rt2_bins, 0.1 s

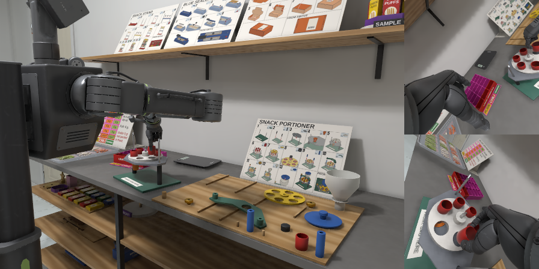R 493 12 162, 0 -1 -100, 80 59 -1, 17, tips 13 18 104, 12 57 105, 6 38 53, -9 36 47, -18 35 43. L 503 322 331, 0 0 -100, -92 39 0, 54, tips 13 6 104, 12 -85 105, 5 -36 62, -8 -34 55, -18 -32 50. Base. Camera -448 -795 420, 85 50 -16, 51 -86 1

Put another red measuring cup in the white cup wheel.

0 128 128 128 128 128 128 249 128 128 128 128 128 128 128 128 128 128 128 128 128 128 128 128 128 128 128 128 128 83 128 128 128 128 128 128 128 128 128 128 128 128 128 128 128 128 128 128
